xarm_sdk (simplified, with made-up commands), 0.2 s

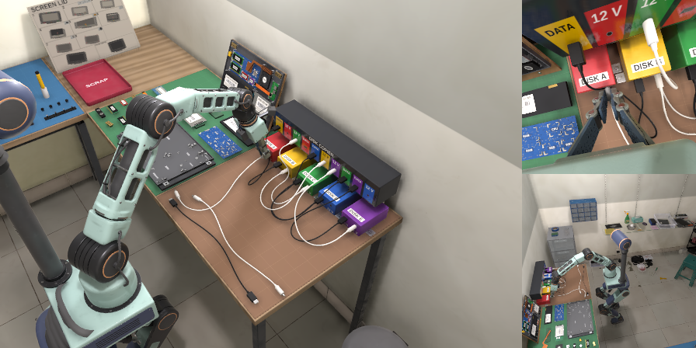R 676 191 49, 34 1 -94, 1 -100 0, 10. Base. Camera -32 -771 1082, 42 59 -69, 80 -59 -1
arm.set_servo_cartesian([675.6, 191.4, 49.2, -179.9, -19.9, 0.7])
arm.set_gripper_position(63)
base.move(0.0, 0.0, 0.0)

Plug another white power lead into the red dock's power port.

arm.set_servo_cartesian([675.4, 190.4, 50.2, -179.9, -19.9, 0.7])
arm.set_gripper_position(132)
base.move(-0.1, 0.0, 0.0)
